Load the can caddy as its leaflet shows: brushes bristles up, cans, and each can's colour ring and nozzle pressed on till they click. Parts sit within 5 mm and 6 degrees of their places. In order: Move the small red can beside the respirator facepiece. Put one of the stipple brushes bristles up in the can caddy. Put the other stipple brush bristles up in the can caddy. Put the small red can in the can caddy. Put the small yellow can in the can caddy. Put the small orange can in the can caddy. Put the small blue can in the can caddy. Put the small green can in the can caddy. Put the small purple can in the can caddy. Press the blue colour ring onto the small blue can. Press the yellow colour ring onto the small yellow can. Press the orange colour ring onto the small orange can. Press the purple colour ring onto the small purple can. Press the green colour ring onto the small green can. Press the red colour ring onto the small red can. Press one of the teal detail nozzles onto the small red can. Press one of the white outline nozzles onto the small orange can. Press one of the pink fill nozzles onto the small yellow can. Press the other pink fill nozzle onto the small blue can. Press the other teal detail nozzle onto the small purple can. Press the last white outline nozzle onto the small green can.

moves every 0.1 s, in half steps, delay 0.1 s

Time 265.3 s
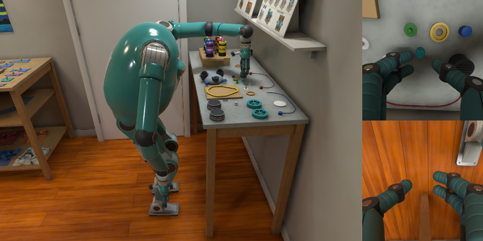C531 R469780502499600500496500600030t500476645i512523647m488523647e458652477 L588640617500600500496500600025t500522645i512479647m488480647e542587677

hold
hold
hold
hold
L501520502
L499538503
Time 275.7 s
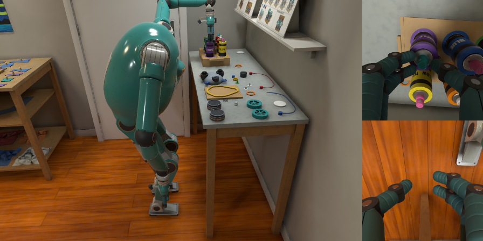C531 R468780502499600500496500600030t500476645i512523647m488523647e458652477 L546609704500600496496504600022t500521645i512481647m488482646e471551713

Lt500499500
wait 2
L500480500
L500460494t500502500i500499500m500499500
L503460465
L509474433
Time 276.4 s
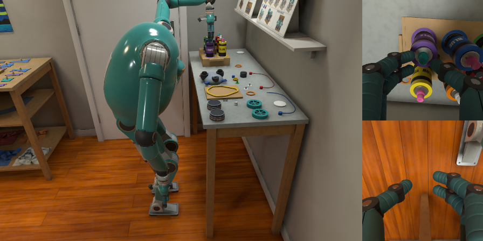C531 R469780503499600500496500600030t500476645i512523647m488523647e458652477 L546604703500600496496504600022t500520645i512481647m488480647e471551713

L512490411i500499500
L512506401
L512516394
L513518396500500500500e571532499
L513520396e580536493
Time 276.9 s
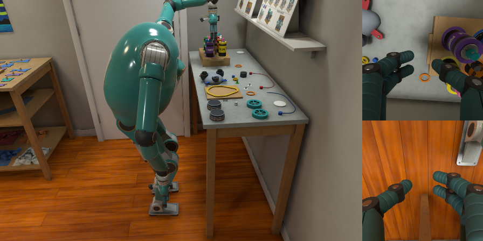C531 R468780503499600500496500600030t500476645i512523647m488523647e458652477 L549603679500600497496503600025t500522645i512480647m488480647e483556715

L513522398500500500500e586534485
L513526396e591534477
L513524398e593532468
L511526397
L511526399500500500500
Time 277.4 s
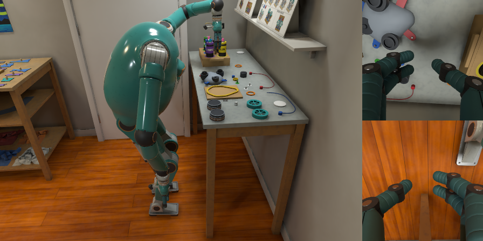C531 R469780503499600500496500600030t500476645i512523647m488523647e458652477 L552609650500600498496502600025t500522645i512480647m488480647e507566709

L513528398
L511528399
L511528399
L513528398500500500500e572518422
L512528401e564512416
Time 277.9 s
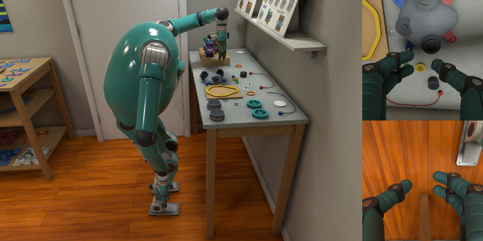C531 R468780503499600500496500600030t500476645i512523647m488523647e458652477 L555617622500600499496501600025t500522645i512480647m488480647e532575692

L511528399
L511530399
L511530399
L512528401500500500500
L513528398
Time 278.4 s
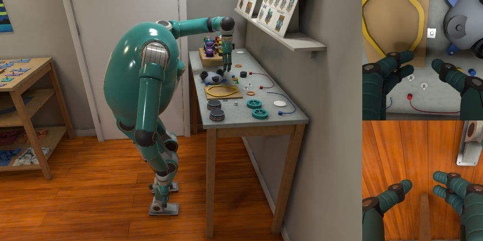C531 R468780502499600500496500600030t500476645i512523647m488523647e458652477 L558625594500600499496501600025t500522645i512480647m488480647e547579667

L513528398
L512528401
L511528399499500498500
L511528399
L514528400e496502402
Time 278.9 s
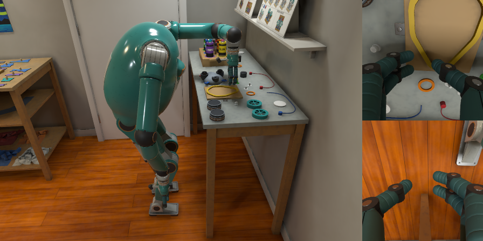C531 R468780503499600500496500600030t500476645i512523647m488523647e458652477 L561633565499600500496500600025t500522645i512480647m488480647e552583639

L513530404e488500405
L509524423499500498500
L507518447
L503510473
hold
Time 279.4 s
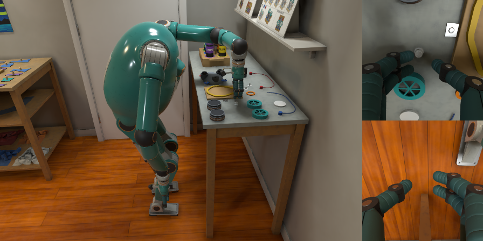C531 R468780502499600500496500600030t500476645i512523647m488523647e458652477 L564640543500600501496499600025t500522645i512480647m488480647e549584616

hold
hold
L501520502
L499538503
L499536503
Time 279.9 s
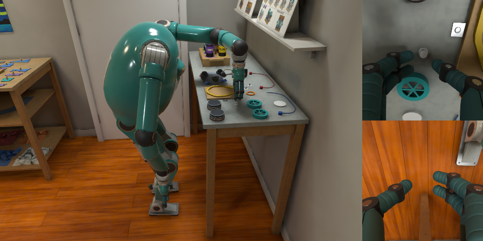C531 R469780503500600500496500600030t500476645i512523647m488523647e458652477 L564642542500600500496500600025t500522645i512480647m488480647e549585615

L499526503t500496500i500505500m500504500
L499520503i500506500m500505500
L499518503t500496500i500506500m500505500
L501510502t500496500i500506500m500505500
Lt500496500i500506500m500505500
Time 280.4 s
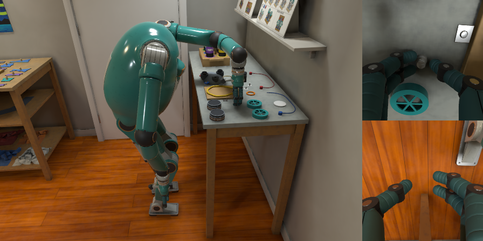C531 R468780502499600500496500600030t500476645i512523647m488523647e458652477 L564649542500600500496500600016t500518645i512485647m488484647e549590616

Lt500496500i500506500m500505500
Lt500496500i500506499m500505500
Lt500496500i500506499m500505500
Lt500499499i500501499m500501499
Lt500496498i500502499m500504498
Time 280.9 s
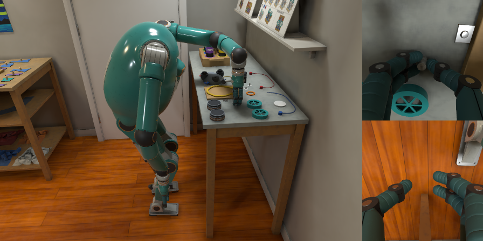C531 R468780502499600500496500600030t500476645i512523647m488523647e458652477 L564649543500600500496500600005t500513646i512492647m488489647e549590616

Lt500495498i500502499
Li500503499
Lt500495498m500504498
Lm500505498
hold
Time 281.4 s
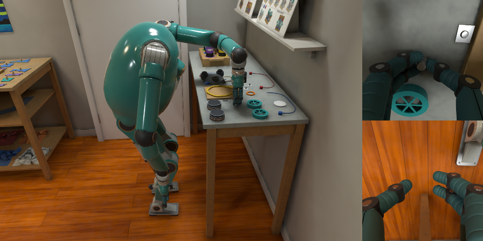C531 R468780503499600500496500600030t500476645i512523647m488523647e458652477 L564649543500600500496500600004t500513645i512493646m488490647e549590616

L500498500
L499488498
L500474500
L497466522
L495462546
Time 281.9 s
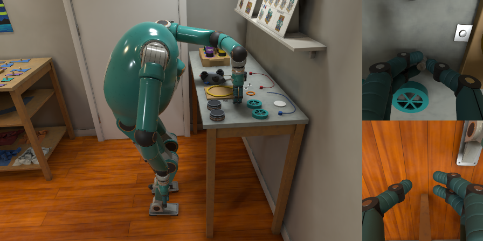C531 R468780503499600500496500600030t500476645i512523647m488523647e458652477 L564647542500600500496500600004t500513645i512493646m488490646e549588616

L493462572
L489464591e515482592
L488466599e509482599
L489468601e500486597
L489468601e493486596
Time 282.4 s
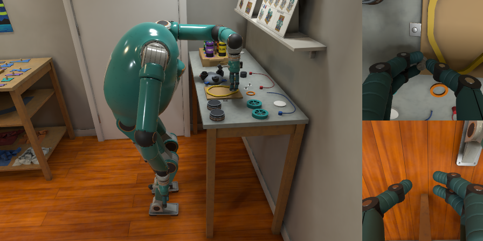C531 R468780502499600500496500600030t500476645i512523647m488523647e458652477 L562636563501600499496501600004t500513645i512493646m488490646e552584637

L488470599e487486596
L490470599
L489470601
L489472601
L490472599
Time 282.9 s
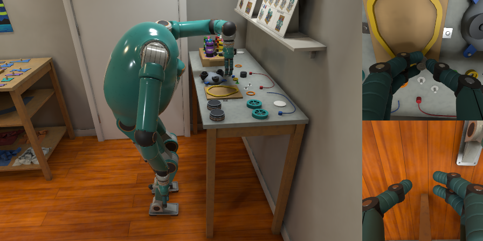C531 R468780502500600500496500600030t500476645i512523647m488523647e458652477 L559628591501600499496501600004t500513645i512493646m488490646e548580665

L490472599
L490470599
L488470599
L488472599
L490472599e427472572
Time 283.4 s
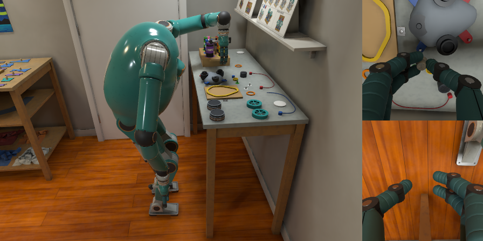C531 R468780503500600500496500600030t500476645i512523647m488523647e458652477 L556619619500600499496501600004t500512645i512493646m488490646e534576689

L490472599e421466565
L488472599
L489472601
L489474601
L490474601
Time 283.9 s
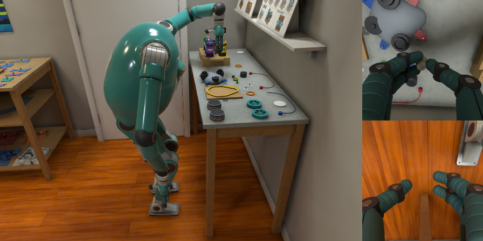C531 R469780502500600500496500600030t500476645i512523647m488523647e458652477 L553612647500600499496501600004t500512645i512493646m488490646e511567708

L490474601
L490474599
L489476601
L489480601
L489482603
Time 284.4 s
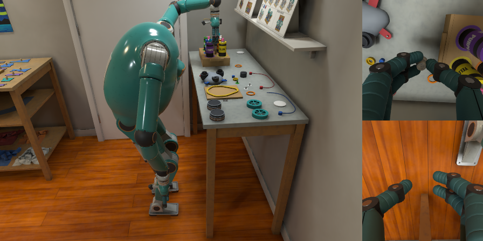C531 R468780502500600500496500600030t500476645i512523647m488523647e458652477 L550605675500600499496501600004t500512645i512493646m488490646e487559715

L489484603
L489486603
L490488605
L492494604
L492498604
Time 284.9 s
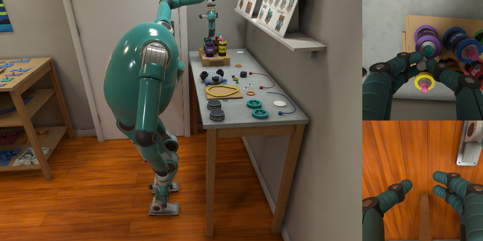C531 R468780502500600500496500600030t500476645i512523647m488523647e458652477 L547600704500600499496501600004t500512645i512493646m488490646e474552714

L492504604
L491508603504500499500
L493516602
L493520596
L495520576
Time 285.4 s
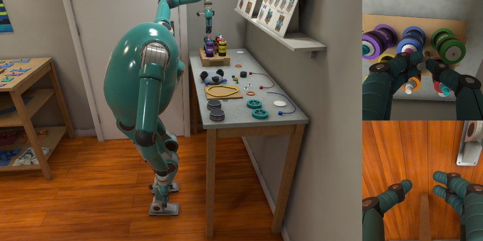C531 R468780503500600500496500600030t500476645i512523647m488523647e458652477 L545602733500600499496501600004t500512645i512493646m488490646e473552714

L497516554503500501500
L499510528
hold
hold
hold
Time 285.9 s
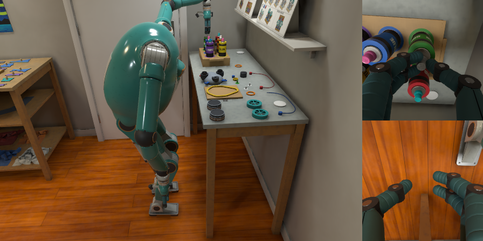C531 R469780503499600500496500600030t500476645i512523647m488523647e458652477 L544605746500600500496500600004t500512645i512493646m488490646e477555715

L502506499498500501500
L503512501494500502500
hold
hold
hold
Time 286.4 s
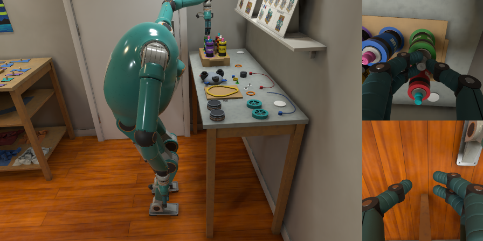C531 R468780502499600500496500600030t500476645i512523647m488523647e458652477 L545607746499600497496503600004t500512645i512493646m488490646e478556715

hold
Lt500495498i500502500
hold
L500502500
hold
L500504500
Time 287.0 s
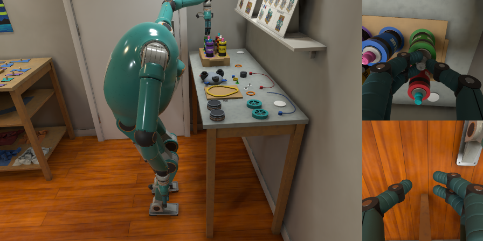C531 R468780502499600500496500600030t500476645i512523647m488523647e458652477 L545607746499600498496502600004t500512645i512493647m488490646e478556715

L500506500
L500508500
hold
hold
hold
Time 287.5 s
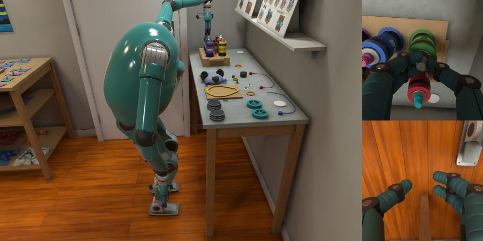C531 R468780503499600500496500600030t500476645i512523647m488523647e458652477 L545609746499600497496502600004t500512645i512493647m488490646e478556715

L500506500t500491497i500505498m500508497
L500512500t500486494i500509496m500512495
L500512500t500485493i500510495m500513494
L500516500499500503500m500514494
L502516499i500509496
Li500508497
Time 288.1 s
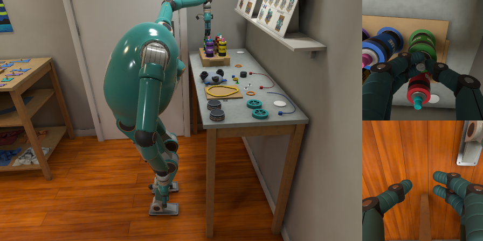C531 R468780502500600500496500600030t500476645i512523647m488523647e458652477 L545610746499600498496502600001t500511644i512495646m488491646e478556715

L500508500
L500502500
L502498499
L502492499
hold
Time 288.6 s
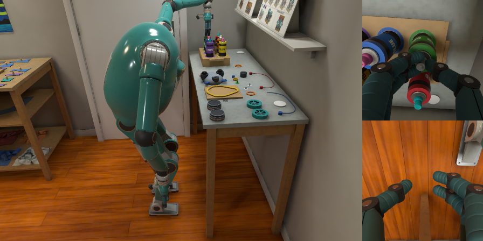C531 R468780503499600500496500600030t500476645i512523647m488523647e458652477 L545609746498600497496503600001t500511644i512495646m488490646e478556715

hold
hold
L500502500
L500504500t500489496i500506498m500511496
Lt500496499i500502500m500504499
L499500498t500501500i500499500m500499500
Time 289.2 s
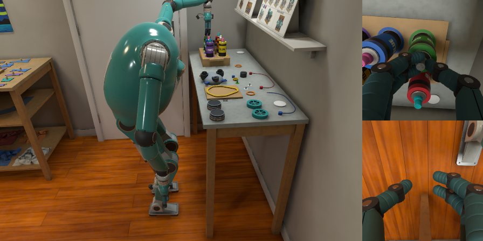C531 R469780502499600500496500600030t500476645i512523647m488523647e458652477 L545609746498600497496503600001t500511645i512495646m488490646e479556715

Lt500502500i500498500m500498500
Lt500503499i500496499m500497499
Lt500504500i500495500m500496500
Lt500507500i500487500m500492500
Lm500494500
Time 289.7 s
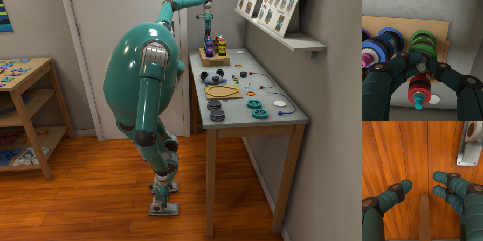C531 R468780502499600500496500600030t500476645i512523647m488523647e458652477 L545609746498600497496503600008t500515645i512491646m488487646e478556715

Lt500503500i500493500
hold
hold
hold
L500484500
L498466501t500505500i500495500m500495500
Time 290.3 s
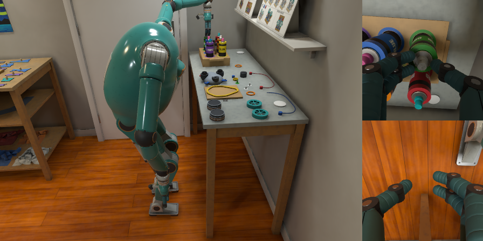C531 R468780503499600500496500600030t500476645i512523647m488523647e458652477 L545609746498600497496503600021t500520645i512481646m488481646e478556715

L492450501t500512500i500488500m500489500
L481442500
L463438498m500493500
L448436497
L444438496e460480495
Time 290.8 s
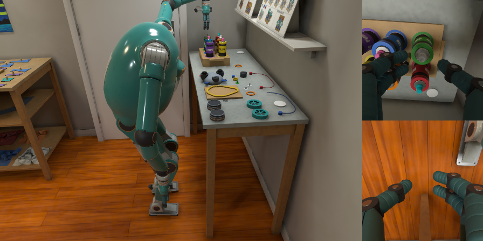C531 R469780503499600500496500600030t500476645i512523647m488523647e458652477 L540595746498600497496503600043t500531645i512471646m488471646e476554714

L446442497
L459456497
L470470500
L485484499
L496496499
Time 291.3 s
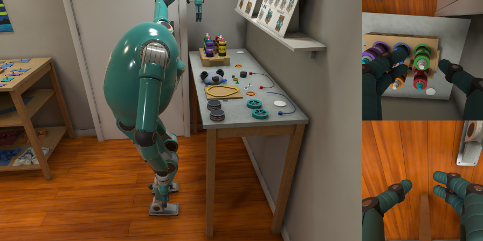C531 R468780503499600500496500600030t500476645i512523647m488523647e458652477 L528581745498600497496503600045t500532645i512470646m488470646e467549713

hold
hold
hold
hold
hold
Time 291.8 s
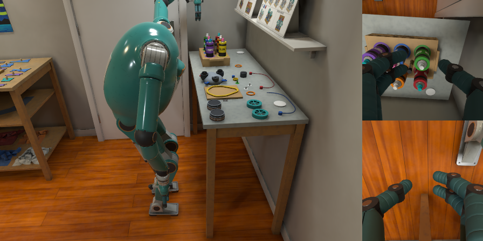C531 R468780503499600500496500600030t500476645i512523647m488523647e458652477 L527581745498600497496503600045t500532645i512470646m488470646e467549713

hold
hold
hold
hold
hold
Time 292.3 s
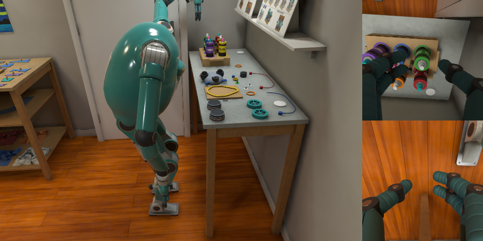C531 R469780503499600500496500600030t500476645i512523647m488523647e458652477 L527581745498600497496503600045t500532645i512470646m488470646e467549713

done
